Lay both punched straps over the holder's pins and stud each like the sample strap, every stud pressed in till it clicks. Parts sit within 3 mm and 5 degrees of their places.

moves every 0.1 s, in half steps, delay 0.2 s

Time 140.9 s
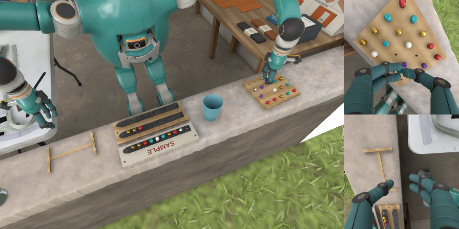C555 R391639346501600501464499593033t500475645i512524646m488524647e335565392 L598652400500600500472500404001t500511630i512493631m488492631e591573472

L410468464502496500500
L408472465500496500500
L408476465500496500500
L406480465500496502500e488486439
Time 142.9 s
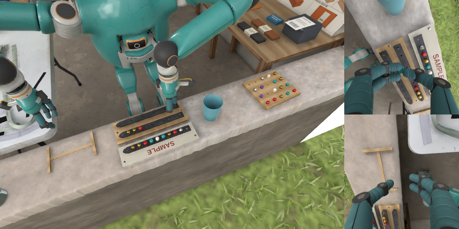C555 R391639346500600501464499593033t500475645i512524646m488524647e335566392 L495643361500600501492501400001t500511630i512493631m488492631e554567404

L438532475
L450530478500498500500
L459530482
L470528489
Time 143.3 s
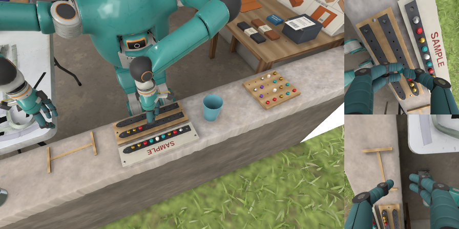C555 R391639346500600501464499593033t500475645i512524646m488524647e335566392 L479650354500600500494500400001t500511630i512493631m488492631e539572395

L481524493
L491518496
L499512498498500501500
L500506500
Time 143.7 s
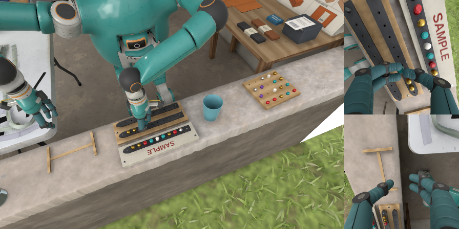C555 R391639346500600501464499593033t500475645i512524646m488524647e335566392 L472656352500600501494501400001t500511630i512493631m488492631e531577392

hold
hold
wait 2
L500504500
L500508498
